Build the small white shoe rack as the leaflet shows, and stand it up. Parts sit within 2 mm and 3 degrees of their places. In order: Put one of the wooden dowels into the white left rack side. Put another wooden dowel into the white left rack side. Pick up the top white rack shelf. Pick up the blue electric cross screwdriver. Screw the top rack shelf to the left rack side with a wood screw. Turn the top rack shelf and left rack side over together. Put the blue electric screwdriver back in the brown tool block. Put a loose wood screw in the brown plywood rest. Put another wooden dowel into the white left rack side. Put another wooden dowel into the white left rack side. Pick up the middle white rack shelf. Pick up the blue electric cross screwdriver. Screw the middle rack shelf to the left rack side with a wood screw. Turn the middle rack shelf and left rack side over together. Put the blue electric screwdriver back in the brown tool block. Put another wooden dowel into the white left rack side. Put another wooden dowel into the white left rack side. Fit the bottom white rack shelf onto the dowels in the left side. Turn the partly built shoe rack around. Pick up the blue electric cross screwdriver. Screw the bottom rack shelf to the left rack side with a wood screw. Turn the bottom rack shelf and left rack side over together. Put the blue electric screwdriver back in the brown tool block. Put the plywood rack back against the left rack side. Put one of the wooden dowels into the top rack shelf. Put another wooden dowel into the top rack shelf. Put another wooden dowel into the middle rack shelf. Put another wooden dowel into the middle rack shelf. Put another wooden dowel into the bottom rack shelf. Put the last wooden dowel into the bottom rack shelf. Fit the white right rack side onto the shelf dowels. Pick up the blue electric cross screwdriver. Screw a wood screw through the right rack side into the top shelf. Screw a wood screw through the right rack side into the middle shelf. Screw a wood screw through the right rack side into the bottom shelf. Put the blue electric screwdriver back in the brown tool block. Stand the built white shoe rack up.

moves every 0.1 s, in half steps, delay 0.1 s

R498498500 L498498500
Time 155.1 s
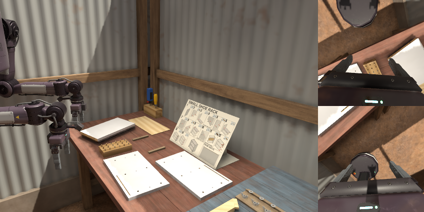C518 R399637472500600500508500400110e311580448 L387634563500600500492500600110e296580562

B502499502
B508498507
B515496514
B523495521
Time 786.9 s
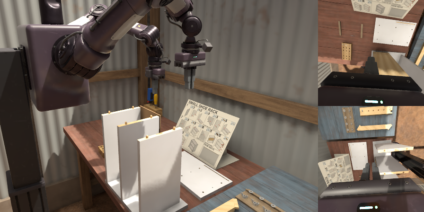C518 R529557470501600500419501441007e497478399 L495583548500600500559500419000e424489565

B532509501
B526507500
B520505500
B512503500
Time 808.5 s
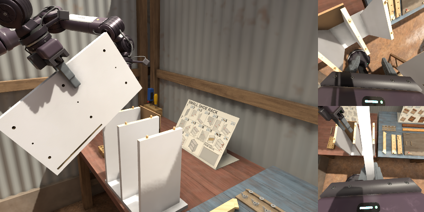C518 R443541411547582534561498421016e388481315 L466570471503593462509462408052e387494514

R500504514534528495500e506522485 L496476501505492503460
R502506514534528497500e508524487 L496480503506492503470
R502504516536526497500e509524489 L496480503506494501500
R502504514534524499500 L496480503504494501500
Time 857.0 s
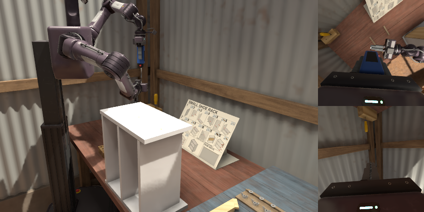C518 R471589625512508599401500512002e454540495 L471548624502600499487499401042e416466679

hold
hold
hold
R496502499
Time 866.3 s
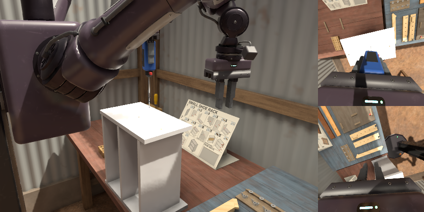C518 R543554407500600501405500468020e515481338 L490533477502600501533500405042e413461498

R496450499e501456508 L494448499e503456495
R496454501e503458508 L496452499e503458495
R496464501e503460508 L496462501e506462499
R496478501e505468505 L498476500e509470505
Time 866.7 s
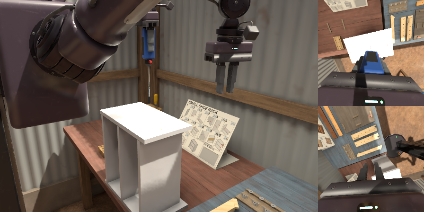C518 R543544407500600501405500468020e515471338 L489522477503600501533500405042e412451497

hold
L496498501
hold
hold
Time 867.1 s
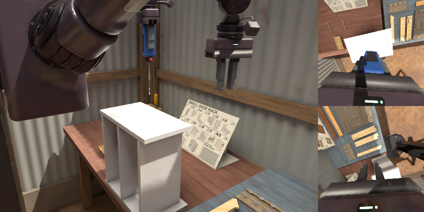C518 R543542408500600501405500468020e515467338 L490521478502600501533500405042e413447498

R496496499
L501504482500494500500
L514520454500486500500
L526534426500480500500
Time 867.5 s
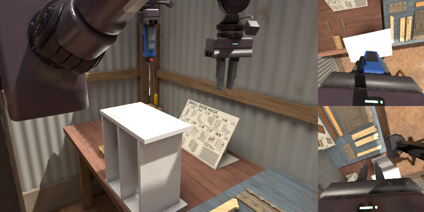C518 R543542408500600501405500468020e515467338 L491523473502600501537500407042e416448497

L534540409500476500500
L534540409500474500500
L527534418500478500500
L519526435500482498500e550512469
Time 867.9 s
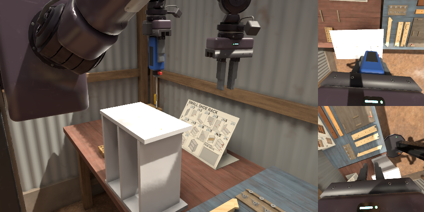C518 R544542407500600501405500468020e515467338 L499532454501600502553501415042e432451492

L512522452500486498500e537510475
L504520473498492500500e526512486
L499520490
L496516501
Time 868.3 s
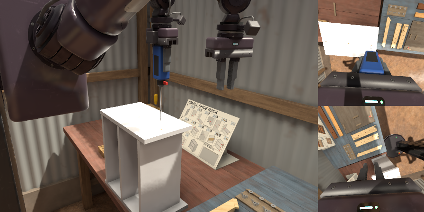C518 R543542407500600501405500468020e515467338 L501538447501600501559500419042e437454489

L496506501500500498500
hold
hold
hold
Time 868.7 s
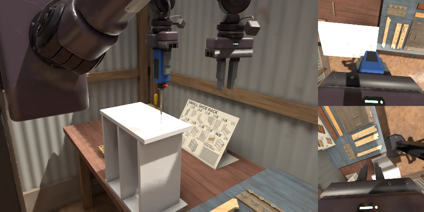C518 R543542408500600501405500468020e515467338 L501539447502600501559500419042e438454489

hold
hold
L497496505
hold
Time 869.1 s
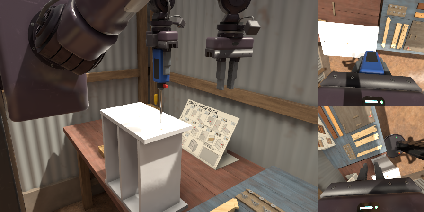C518 R543542407500600501405500468020e515467338 L501539447502600501559500419042e438454489

hold
hold
hold
hold
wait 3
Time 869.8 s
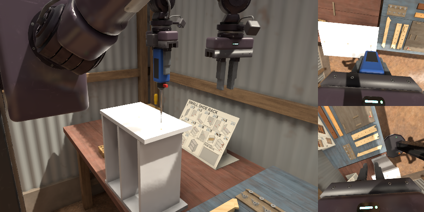C518 R543542407500600501405500468020e515467338 L501539447502600501559500419042e438454489

hold
L496502501
L496506501
L496508501
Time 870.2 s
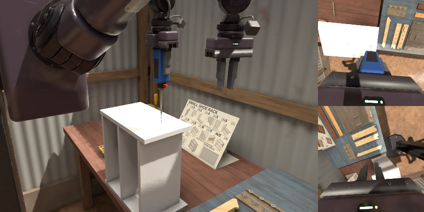C518 R543542407500600501405500468020e515467338 L501539447502600501559500419042e438455490

L496508501
L496508501
L496508501
L496508501
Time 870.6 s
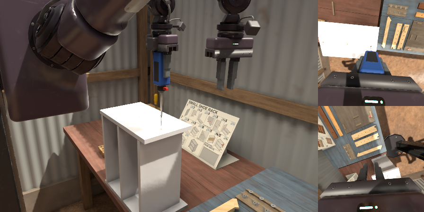C518 R543542407500600501405500468020e515467338 L501542447502600501559500419042e439455490

L496508501
L496508501
L496508501
L494508501
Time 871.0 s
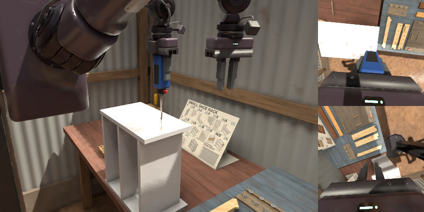C518 R543542407500600501405500468020e515467338 L502544447502600501559500419042e440457491

L494508501
L496508501
L496508501
L496508501
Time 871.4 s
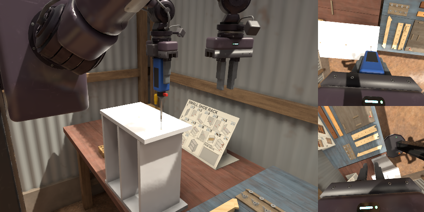C518 R543542407500600501405500468020e515467338 L501547447502600501559500419042e441458491

L496508501
L496504501
L496500501
hold
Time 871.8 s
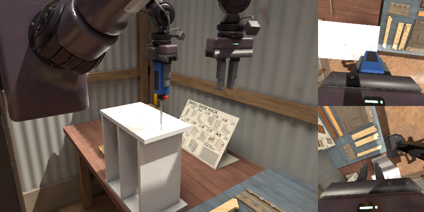C518 R543542407500600501405500468020e515467338 L501549447502600501559500419042e441458491

hold
hold
L496502501
L496510501
L496516501
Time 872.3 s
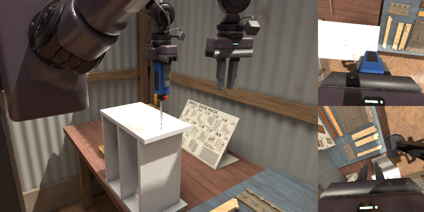C518 R543542407500600501405500468020e515467338 L501549447502600501559500419042e442459491

L496524501
L494528503500500502500
L496530503
L496532503
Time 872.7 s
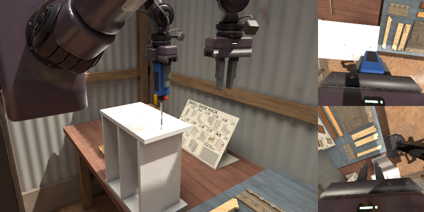C518 R542542407500600501405500468020e515467338 L501549447503600501560499420042e442459491

hold
hold
hold
L494528503
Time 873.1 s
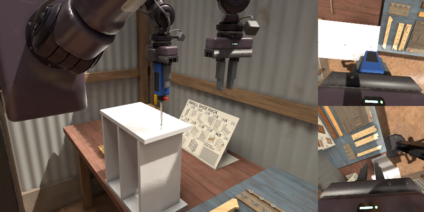C518 R543542407500600501405500468020e516467339 L501550447502600502560500420042e443459491

L494526503
hold
hold
L496526503
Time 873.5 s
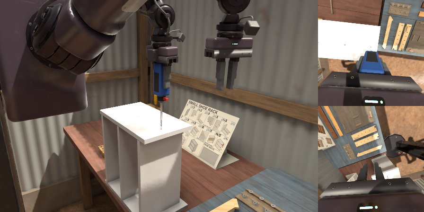C518 R543542407500600501405500468020e515467339 L501550447502600501560500420042e443460491

hold
hold
L494526501
hold
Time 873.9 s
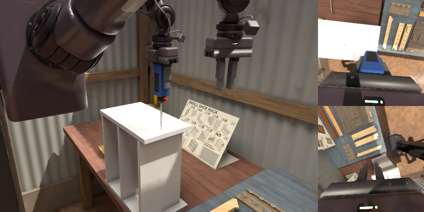C518 R543542407500600501405500468020e515467339 L502551447501600501560500420042e443460491

hold
L496526503
hold
hold
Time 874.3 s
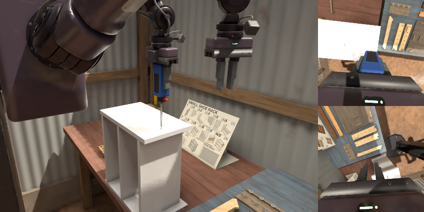C518 R543542407500600501405500468020e515467339 L501551447502600501560500420042e443460491

L494526503
hold
hold
L496526501
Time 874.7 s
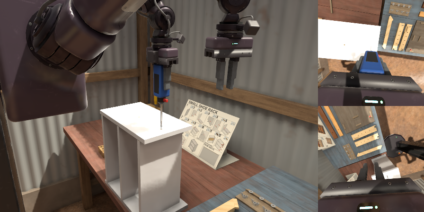C518 R543542407500600501405500468020e515467339 L501551447502600501561500420042e443460491

hold
L494526503
L494526503
hold
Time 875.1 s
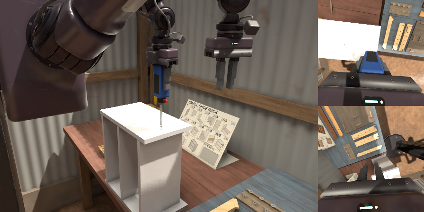C518 R543542407500600501405500468020e515467339 L501552447502600501561500420042e443460491

L496526503
hold
L496526501
L494526501
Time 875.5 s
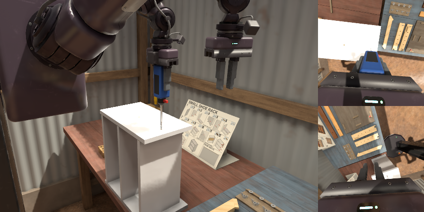C518 R543542407500600501405500468020e515467339 L502552447501600501561500421042e444460491

hold
L494526503
hold
L496526503
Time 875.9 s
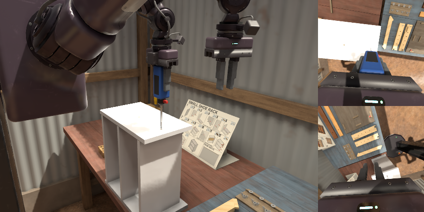C518 R543542407500600501405500468020e515467339 L501552447502600501561500421042e444461492

hold
hold
L494526501
hold
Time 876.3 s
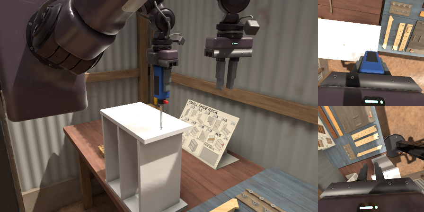C518 R543542407500600501405500468020e515467339 L502553447501600501561500421042e444461491

L494526503
L496526503
hold
L496526503
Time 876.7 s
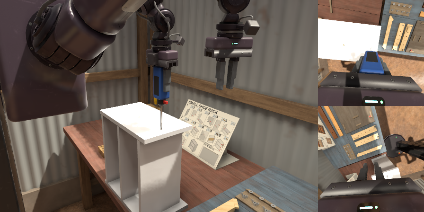C518 R543542407500600501405500468020e515467339 L501553447502600501561500421042e444461492

hold
L494526501
L494526501
hold
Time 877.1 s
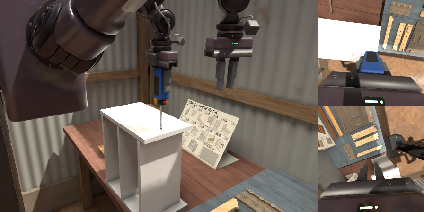C518 R543542407500600501405500468020e515467339 L501553447502600501561500421042e444461492

L496526503
L496526503
hold
hold
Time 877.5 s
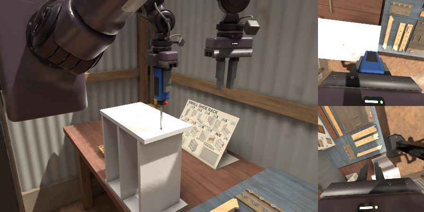C518 R543542407500600501405500468020e515467339 L502554447501600501561500421042e444461492

L494526501
hold
L494526503
L496526503
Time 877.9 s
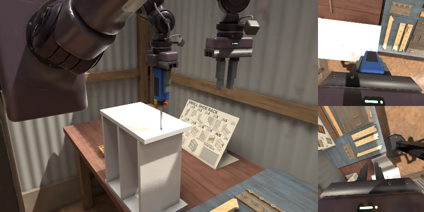C518 R543542407500600501405500468020e515467339 L501554447502600502561500421042e444461492

hold
hold
L494526501
L494526501
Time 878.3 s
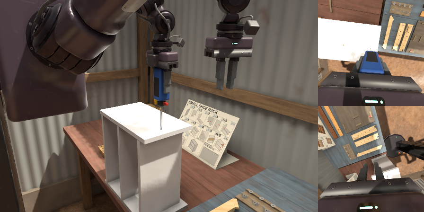C518 R543542407500600501405500468020e515467339 L502554447501600501561500421042e444462492

hold
L496526503
hold
L494528503
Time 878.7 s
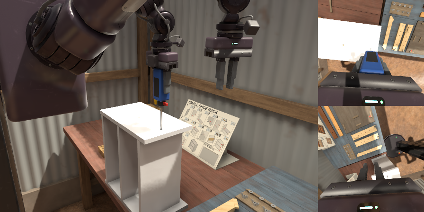C518 R543542407500600501405500468020e515467339 L501554447502600501561500421042e445462492

hold
hold
hold
hold
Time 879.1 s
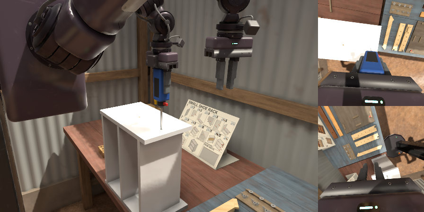C518 R543542407500600501405500468020e515467339 L501554447502600501562500421042e444462492

hold
hold
hold
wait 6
L496512503
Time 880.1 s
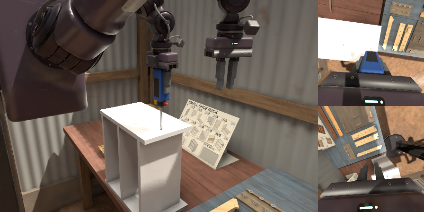C518 R543542407500600501405500468020e515467339 L501555447502600501562500421042e444462492

L496494503
L494470503
L489446512502498500500
L474446544502482498500
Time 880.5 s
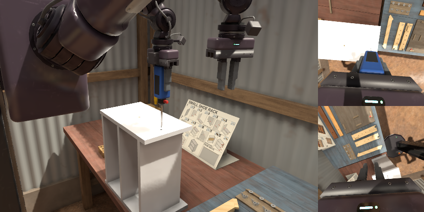C518 R544542408499600501405500468020e515467338 L502551447501600501560500420042e443461492

L459462582500468498500
L451482612498460500500e434502566
L451494628498456502500e430504560
L451498628498456502500e423496545
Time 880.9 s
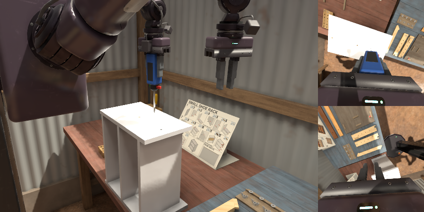C518 R543542407500600501405500468020e515467338 L494544466501600501578500437042e431458502

L452498624500456500500e425500539
L452498620502456500500e431512540
L448498620502456502500e436518537
L449496624500456500500e442520530
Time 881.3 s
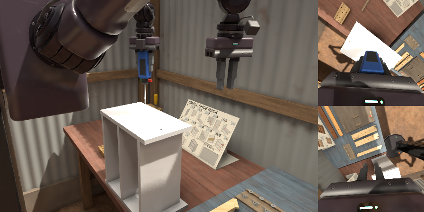C518 R543542407500600501405500468020e515467338 L482544497500600501595500470042e409461515

L449496626500456500500e447522525
L451498626502456502500e456522520
L451500626502456502500e466520517
L452510624502456500500e474522518
